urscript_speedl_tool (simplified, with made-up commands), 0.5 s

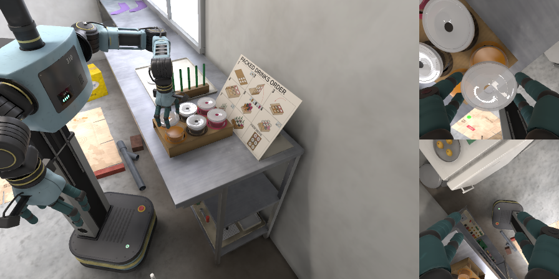R -328 510 283, 0 100 1, -100 0 5, 84, tips 18 -50 132, 19 50 131, -19 50 131, -19 -50 131. L -159 649 787, 0 100 0, -30 0 -95, 77, tips 19 46 131, 19 -47 132, -19 -48 131, -19 47 131. Base. Camera 1698, 1 70 71, 100 -1 0

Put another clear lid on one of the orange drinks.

right: speedl(in_tool([0.000, 0.000, 0.000, 0.00, 0.00, 0.00]), a=5)
right: rq_move(63)
right: set_thumb([0.000, 0.000, 0.000])
right: set_index([0.000, 0.000, 0.000])
right: set_middle([0.000, 0.000, 0.000])
right: set_ring([0.000, 0.000, 0.000])
left: speedl(in_tool([0.040, -0.003, 0.063, 0.00, 0.00, 0.00]), a=5)
left: rq_move(114)
left: set_thumb([0.000, 0.000, 0.000])
left: set_index([0.000, 0.000, 0.000])
left: set_middle([0.000, 0.000, 0.000])
left: set_ring([0.000, 0.000, 0.000])
set_base([0.000, 0.000, 0.000])
